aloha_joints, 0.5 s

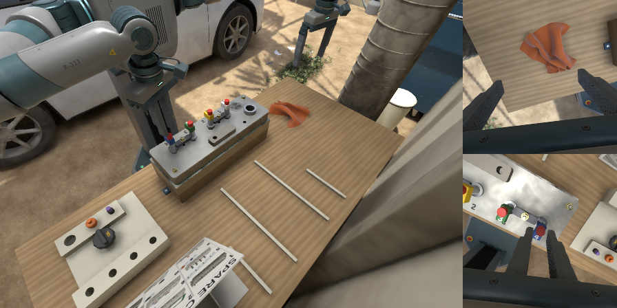R joints 96 43 -81 124 100 -97 63, 485 -180 1039, 1 1 -100, 33 -94 -1, 24. L joints 101 68 -90 105 97 -99 27, 544 447 1040, 0 0 -100, -18 -98 0, 128. Torso joints 691. Base. Camera 918 -356 1482, -43 43 -79, 70 72 1
[1.763, 1.186, -1.564, 1.837, 1.687, -1.728, 0.476, 1.00, 1.671, 0.754, -1.412, 2.173, 1.748, -1.701, 1.098, 0.18, 0.691, 0.000, 0.000, 0.000]

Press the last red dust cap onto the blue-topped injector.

[1.764, 1.187, -1.564, 1.837, 1.687, -1.728, 0.477, 1.00, 1.634, 0.663, -1.359, 2.142, 1.747, -1.749, 0.240, 0.18, 0.691, 0.000, 0.000, 0.000]
